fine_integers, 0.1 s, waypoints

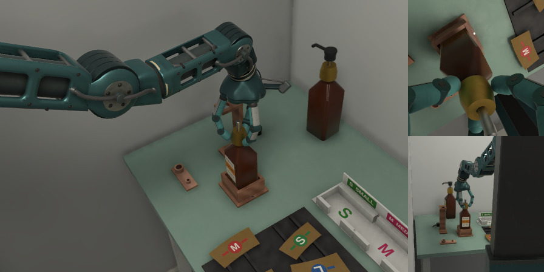R 601 154 190, -21 -17 -96, -74 -61 27, 38, tips 0 -28 152, 24 14 152, -23 13 152. Base. Camera 333 -522 872, 19 71 -68, 93 -36 -11
60131,15427,18969,26100,-12351,-1691,3805,0,-2807,15201,2388,1378,15227,-2280,1316,15220,0,0,0

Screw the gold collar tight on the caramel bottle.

60131,15427,19169,28281,-5091,-757,3778,0,-2768,15192,2313,1378,15215,-2201,1313,15213,-43,0,-2
